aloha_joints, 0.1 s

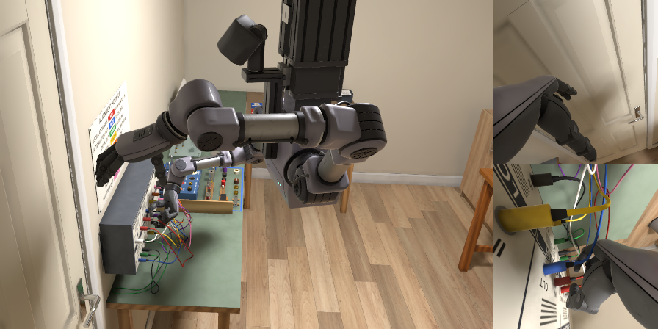R joints -12 45 104 93 -59 149, 448 -327 1040, 76 65 -8, -37 33 -87, 12, tips 15 27 109, 23 65 109, 5 44 71, -11 41 62, -27 38 56. L joints 0 138 86 -22 50 164, 503 367 1621, 13 -18 -98, -98 15 -16, 96, tips 15 12 123, 26 -105 124, 5 -106 125, -16 -106 122, -40 -102 103. Torso joints 655. Base. Camera 502 1241 2103, -23 -86 -47, -97 24 4
[0.000, 2.402, 1.498, -0.387, 0.873, 2.859, 1.00, 0.015, 0.012, 0.123, 0.026, -0.105, 0.124, 0.005, -0.106, 0.125, -0.016, -0.106, 0.122, -0.040, -0.102, 0.103, -0.211, 0.792, 1.810, 1.623, -1.024, 2.609, 0.13, 0.015, 0.027, 0.109, 0.023, 0.065, 0.109, 0.005, 0.044, 0.071, -0.011, 0.041, 0.062, -0.027, 0.038, 0.056, 0.655, 0.000, 0.000, 0.000]

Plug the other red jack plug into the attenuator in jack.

[0.001, 2.402, 1.499, -0.388, 0.873, 2.859, 1.00, 0.015, 0.012, 0.123, 0.026, -0.105, 0.124, 0.005, -0.106, 0.125, -0.016, -0.106, 0.122, -0.040, -0.102, 0.103, -0.275, 0.872, 1.822, 1.713, -0.963, 2.564, 0.18, 0.015, 0.024, 0.108, 0.022, 0.069, 0.109, 0.005, 0.044, 0.074, -0.012, 0.040, 0.066, -0.027, 0.037, 0.060, 0.655, 0.000, 0.000, 0.000]
